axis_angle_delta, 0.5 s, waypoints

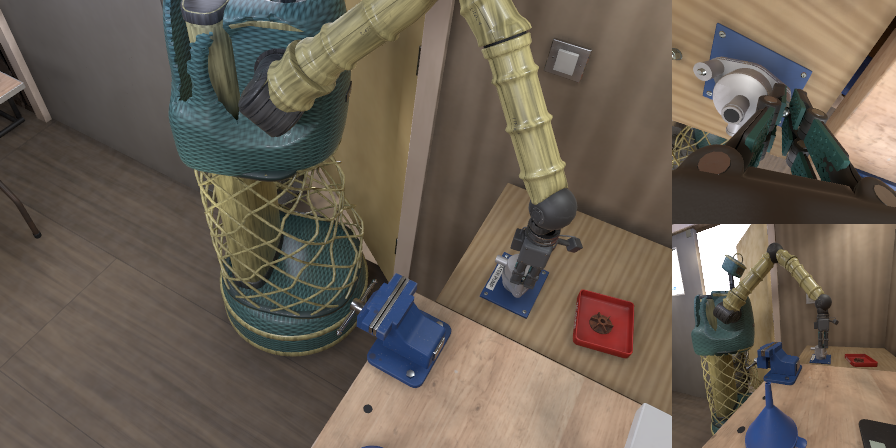R 692 -428 103, 0 0 -100, -17 -98 -1, 8. Base. Camera 468 -1265 1199, -15 62 -77, 97 23 0

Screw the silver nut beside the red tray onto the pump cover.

position: -0.1 0.0 0.1; rotation: -0.12 0.51 0.85 1.0; gripper: 1.9
base: 0.0 0.0 0.0
